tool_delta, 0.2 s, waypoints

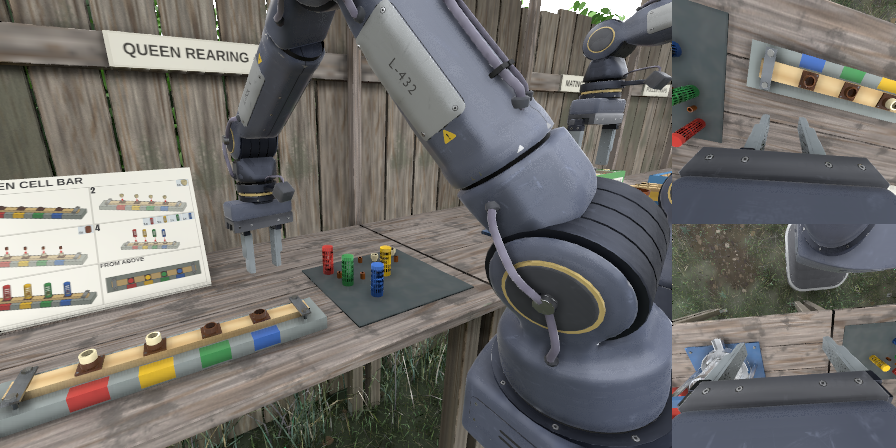R 528 74 673, 0 100 0, -89 0 -46, 110. L -142 232 547, 0 100 -1, -80 -1 -61, 40. Base. Camera 339, -1 28 96, 100 3 0

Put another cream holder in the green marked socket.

R500500500500500500500 L493448501501500492500 B500500500
